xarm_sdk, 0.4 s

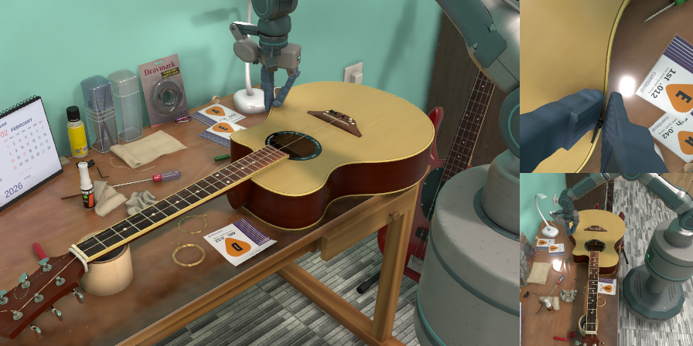R 685 -34 89, 1 0 -100, 88 48 1, 5. Camera -293 861 786, 62 -55 -56, -66 -76 1
arm.set_servo_cartesian([685.4, -33.6, 88.7, 179.7, 0.4, 118.5])
arm.set_gripper_position(47)

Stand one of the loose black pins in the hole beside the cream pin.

arm.set_servo_cartesian([682.0, -34.3, 128.7, 181.3, -5.1, 115.3])
arm.set_gripper_position(29)
